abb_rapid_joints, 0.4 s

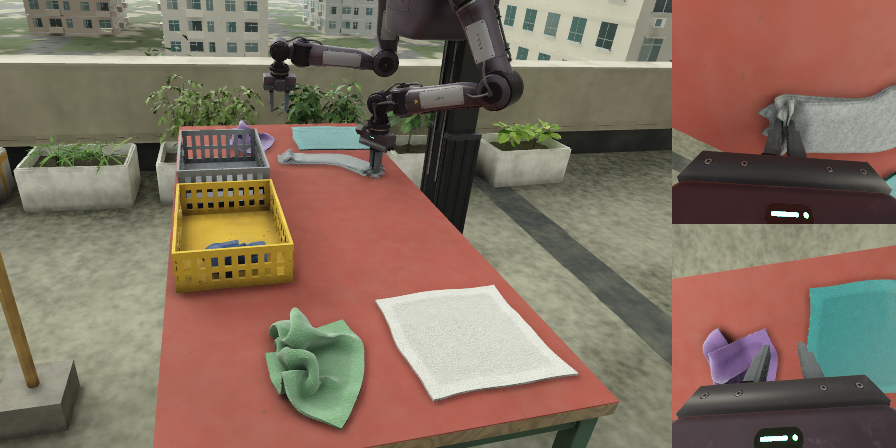R joints -6 5 11 102 1 -96 82, 413 -341 903, 0 -10 -99, -100 6 -1, 39. L joints -22 27 -51 111 9 -76 74, 180 63 816, 0 0 -100, 46 -89 1, 7. Torso joints 885. Base. Camera 721 1447 1391, -26 -85 -47, -96 27 5
T_ROB_R: MoveAbsJ [-6.2,4.8,11.3,102.2,0.8,-95.7,82.3], vmax, fine, tool0;
T_ROB_R: g_MoveTo 39.0;
T_ROB_L: MoveAbsJ [-22.2,26.6,-51.3,110.9,9.2,-76.2,74.5], vmax, fine, tool0;
T_ROB_L: g_MoveTo 7.1;
Set_torso [885.4];
Set_base [0.0,0.0,0.0];

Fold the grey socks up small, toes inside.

T_ROB_R: MoveAbsJ [-6.1,4.8,11.3,102.2,0.8,-95.7,82.3], vmax, fine, tool0;
T_ROB_L: MoveAbsJ [-21.5,25.9,-51.7,109.8,9.2,-76.2,74.5], vmax, fine, tool0;
T_ROB_L: g_MoveTo 7.3;
Set_base [0.1,0.0,0.0];
